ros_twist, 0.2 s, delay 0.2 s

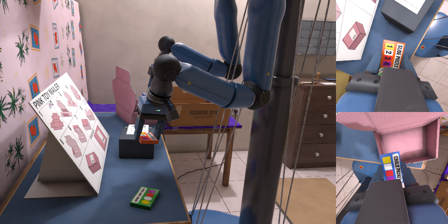R 348 -224 155, 26 0 -97, 33 -94 9, 49. L 409 239 137, 21 -25 -95, -96 -23 -15, 54. Base. Camera 472 1037 467, -15 -94 -30, -99 14 3

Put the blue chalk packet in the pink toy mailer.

right_twist: {linear: {x: 0.000, y: 0.000, z: 0.000}, angular: {x: 0.00, y: 0.00, z: 0.00}}
right_gripper: {position: 0.040}
left_twist: {linear: {x: 0.000, y: 0.000, z: 0.000}, angular: {x: 0.00, y: 0.00, z: 0.00}}
left_gripper: {position: 0.045}
cmd_vel: {linear: {x: -0.063, y: -0.216}, angular: {z: -0.02}}
